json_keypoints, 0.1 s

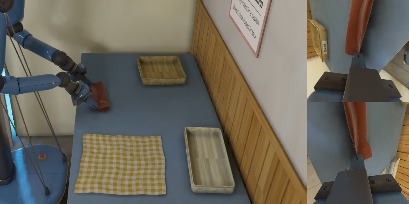R 427 -87 29, 66 11 -75, 74 11 67, 2. L 395 121 29, 66 11 -74, -73 -11 -67, 2. Base. Camera 493 -1739 1201, 11 81 -57, 99 -10 6
{"right": {"points": [347.6, -100.3, 118.7, 418.4, -88.7, 21.9, 434.7, -86.2, 36.6]}, "left": {"points": [315.6, 108.0, 118.5, 386.9, 119.6, 22.0, 403.0, 122.1, 36.8]}, "base": [0.0, 0.0, 0.000]}

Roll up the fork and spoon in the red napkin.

{"right": {"points": [347.7, -100.2, 118.3, 412.3, -89.8, 15.7, 441.7, -85.3, 42.5]}, "left": {"points": [316.3, 107.9, 118.6, 381.9, 118.6, 16.9, 409.3, 122.9, 41.9]}, "base": [-0.2, 0.0, 0.000]}
